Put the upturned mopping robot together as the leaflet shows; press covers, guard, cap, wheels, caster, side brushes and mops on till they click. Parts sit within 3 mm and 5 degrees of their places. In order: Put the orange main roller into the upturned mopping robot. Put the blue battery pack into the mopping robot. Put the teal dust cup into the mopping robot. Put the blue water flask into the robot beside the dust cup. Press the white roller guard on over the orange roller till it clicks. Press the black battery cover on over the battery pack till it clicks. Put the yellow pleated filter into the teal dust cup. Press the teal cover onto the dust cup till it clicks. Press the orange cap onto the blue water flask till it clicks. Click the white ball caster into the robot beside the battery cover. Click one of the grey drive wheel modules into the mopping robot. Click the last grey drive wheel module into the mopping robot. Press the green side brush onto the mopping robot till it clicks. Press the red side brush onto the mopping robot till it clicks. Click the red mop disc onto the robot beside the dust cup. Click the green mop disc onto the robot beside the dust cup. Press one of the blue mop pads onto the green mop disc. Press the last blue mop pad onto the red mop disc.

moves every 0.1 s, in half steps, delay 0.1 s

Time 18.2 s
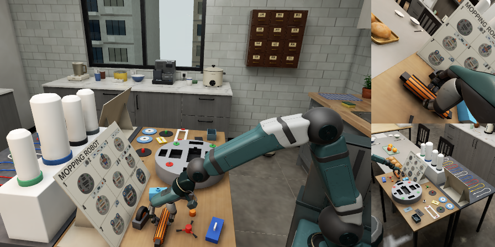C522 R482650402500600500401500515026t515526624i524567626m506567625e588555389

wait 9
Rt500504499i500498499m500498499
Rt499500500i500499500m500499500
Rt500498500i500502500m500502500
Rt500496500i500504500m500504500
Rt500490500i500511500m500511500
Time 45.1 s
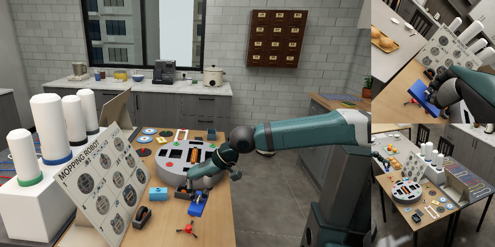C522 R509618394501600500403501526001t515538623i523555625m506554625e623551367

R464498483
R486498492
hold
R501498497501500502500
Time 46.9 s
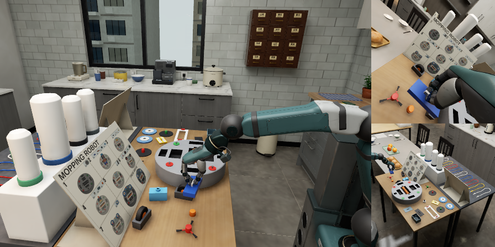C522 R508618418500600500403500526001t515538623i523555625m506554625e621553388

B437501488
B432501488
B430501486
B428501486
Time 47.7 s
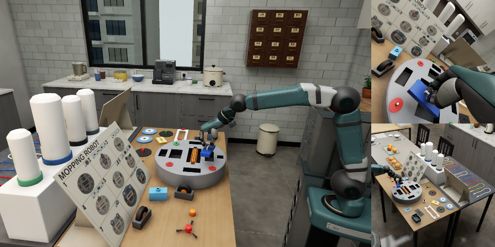C522 R526618480500600500406500534001t515538624i523555625m506554625e637553444

B427501485
B430501486
B434501487
B438501487
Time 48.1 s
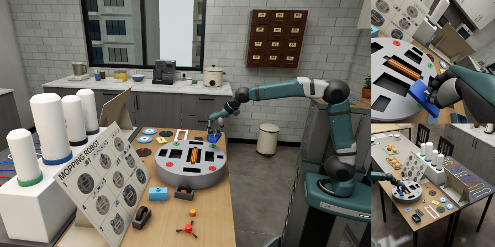C522 R540618518500600500408500538001t515538624i523555625m506554625e648553474

B443501489
B448500490
B454500492
B461500492
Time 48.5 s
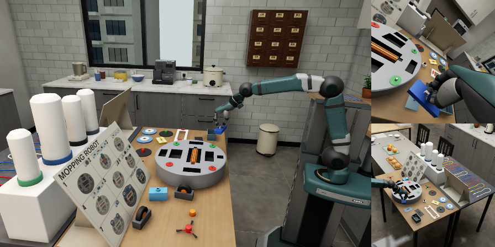C522 R550618544500600500409500541001t515538624i523555625m506554625e657553497

B468500492
B475500494
B483500496
B491500498
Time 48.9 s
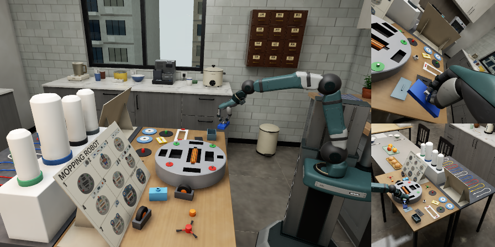C522 R556618558500600500410500543001t515538624i523555625m506554625e663553511

hold
hold
hold
hold
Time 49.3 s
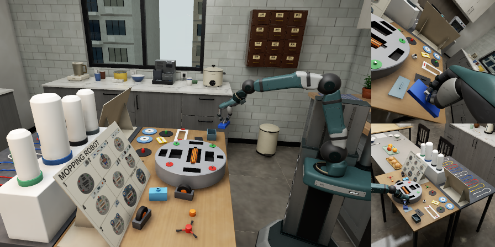C522 R557618559500600500410500543001t515538624i523555625m506554625e664553513

R487498482500496500500
R473498460498492501500
R459500437498488501500
R452500423500484503500
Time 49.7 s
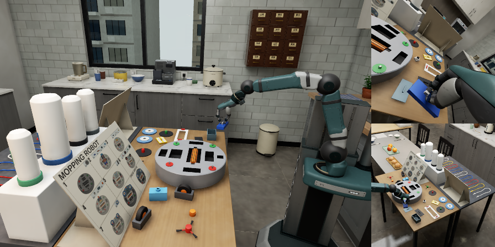C522 R554618556500600500409500540001t515538624i523555625m506554625e663553513

R449500412500482503500
R450500405500482503500
R454502400497482503500
R455502399497484503500
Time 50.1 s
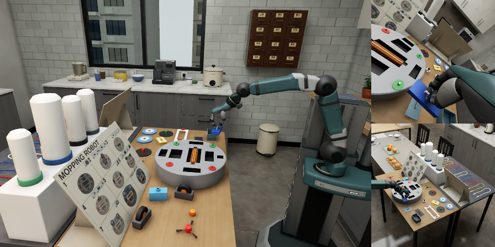C522 R543618537498600499404499527001t515538624i523555625m506554625e658554510

R460506398497484503500
R464508397498482504500
R470508394498482504500
R473512394498482501500
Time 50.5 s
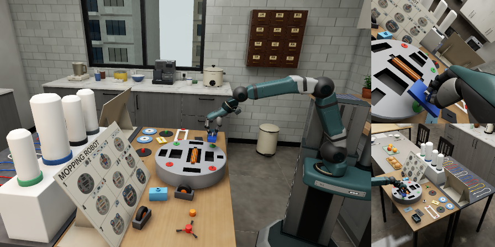C522 R535619516497600498401497515001t515538624i523555625m506554625e654556507

R478518400498484501500
R483524412497488503500
R490528440497492503500
R495528467
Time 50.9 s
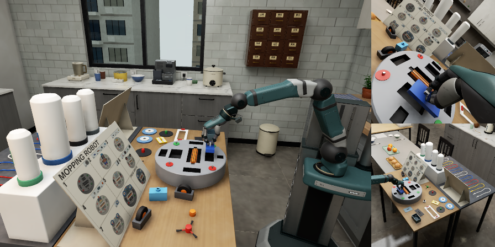C522 R531624498496600496400496505001t515538624i523555625m506554625e649557503

R498522486500498500500
R499514493
R502506496
R502504499
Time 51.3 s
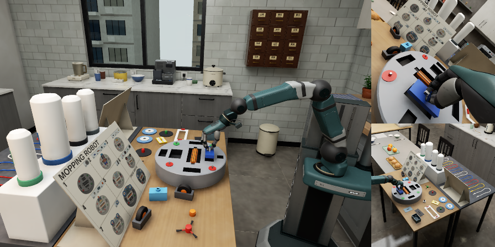C522 R530628495496600496400496503001t515538624i523555625m506554625e648558502

hold
hold
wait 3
R500500500497502500500
R500504500497504500500
